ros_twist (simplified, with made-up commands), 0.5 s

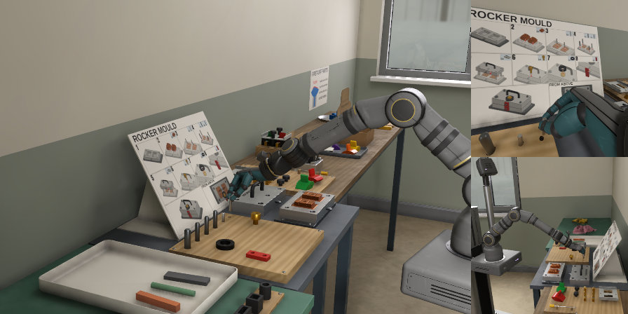R 673 188 59, 24 60 -77, 93 -36 1, 0, tips 12 31 104, 14 47 105, 5 37 58. Base. Camera -260 1368 557, 60 -76 -25, -78 -62 2

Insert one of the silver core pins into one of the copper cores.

twist: {linear: {x: -0.079, y: -0.182, z: 0.061}, angular: {x: 0.00, y: 0.00, z: -0.23}}
gripper: {position: 0.000}
thumb: {thumb_x: 0.000, thumb_y: 0.000, thumb_z: 0.000}
index: {index_x: 0.000, index_y: 0.000, index_z: 0.000}
middle: {middle_x: 0.000, middle_y: 0.000, middle_z: -0.002}
cmd_vel: {linear: {x: 0.000, y: 0.000}, angular: {z: 0.000}}
